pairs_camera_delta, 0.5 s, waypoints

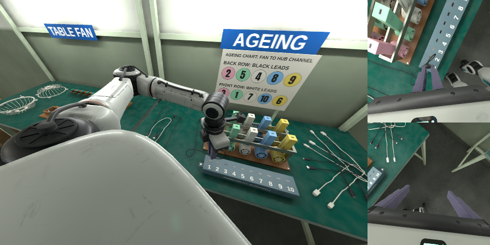R 465 324 63, 25 68 69, 22 65 -72, 128. L 122 135 525, 12 70 70, 26 66 -71, 15. Base. Head 52 42. Camera 566, 0 -74 -67

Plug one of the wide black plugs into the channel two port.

R: position x=+0 y=+1 z=+0 | L: position x=+28 y=+22 z=-17 rotation rx=+12.2 ry=-19.2 rz=-40.8 grip=-14 | base forward=+0 left=+0 turn_left=+0.0
